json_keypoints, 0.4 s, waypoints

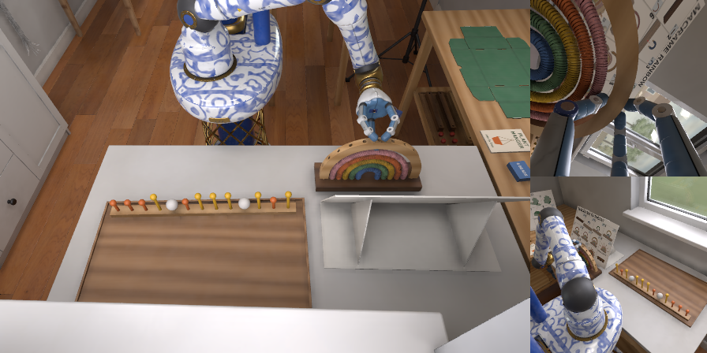R 344 456 181, 99 0 -11, 11 1 99, 21, tips 0 -25 147, 11 10 144, -12 10 144. Base. Camera 939 229 836, -59 -6 -81, -4 100 -4
{"arm": {"points": [224.4, 455.5, 193.7, 341.6, 455.8, 160.9, 345.9, 456.2, 201.2], "thumb": [0.0, -25.1, 147.4], "index": [10.8, 9.8, 144.4], "middle": [-11.8, 9.5, 144.3]}, "base": [0.0, 0.0, 0.000]}

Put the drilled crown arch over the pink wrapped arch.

{"arm": {"points": [229.1, 455.8, 213.3, 336.9, 455.9, 155.4, 350.8, 456.6, 200.8], "thumb": [0.0, -29.5, 147.1], "index": [13.9, 10.2, 144.3], "middle": [-15.7, 10.4, 144.2]}, "base": [0.1, -0.1, 0.000]}
